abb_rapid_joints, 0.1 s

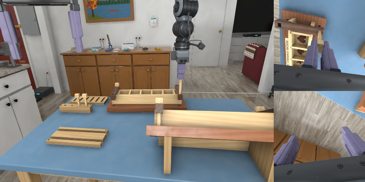R joints 124 -7 -122 117 -44 16 -149, 317 46 1227, 0 0 -100, 0 100 0, 94. L joints -36 111 -56 113 4 -7 -22, 88 567 1023, 0 0 -100, 84 -54 0, 13. Torso joints 765. Base. Camera 680 42 1263, -83 41 -37, 46 89 -5
T_ROB_R: MoveAbsJ [123.6,-7.3,-121.8,116.5,-44.1,15.6,-149.5], vmax, fine, tool0;
T_ROB_R: g_MoveTo 94.0;
T_ROB_L: MoveAbsJ [-36.3,110.6,-56.3,113.1,4.4,-6.6,-21.6], vmax, fine, tool0;
T_ROB_L: g_MoveTo 12.9;
Set_torso [764.7];
Set_base [0.0,0.0,0.0];

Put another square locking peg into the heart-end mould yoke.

T_ROB_L: MoveAbsJ [-36.7,107.8,-54.6,111.2,2.8,-7.1,-22.5], vmax, fine, tool0;
T_ROB_L: g_MoveTo 0.0;
Set_base [-0.1,0.0,0.0];
